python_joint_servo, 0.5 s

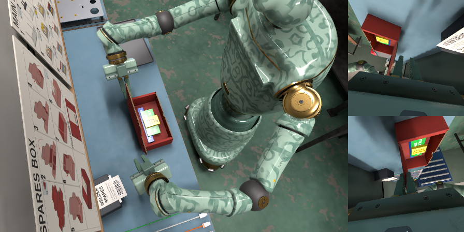R joints 67 12 -32 77 116 -113 -13, 584 -17 151, -5 74 -67, -100 -6 1, 5. L joints 67 43 -36 80 129 -101 -23, 604 227 147, 15 -72 -67, 98 21 -1, 16. Torso joints 243. Base. Camera 649 414 993, -22 -34 -92, -94 31 11
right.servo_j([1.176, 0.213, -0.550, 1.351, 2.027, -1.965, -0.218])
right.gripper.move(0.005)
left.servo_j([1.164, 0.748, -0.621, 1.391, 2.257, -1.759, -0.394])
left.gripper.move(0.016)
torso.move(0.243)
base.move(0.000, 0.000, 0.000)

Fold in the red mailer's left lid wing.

right.servo_j([1.174, 0.213, -0.549, 1.352, 2.022, -1.963, -0.222])
right.gripper.move(0.000)
left.servo_j([1.149, 0.720, -0.660, 1.524, 2.240, -1.732, -0.333])
left.gripper.move(0.055)
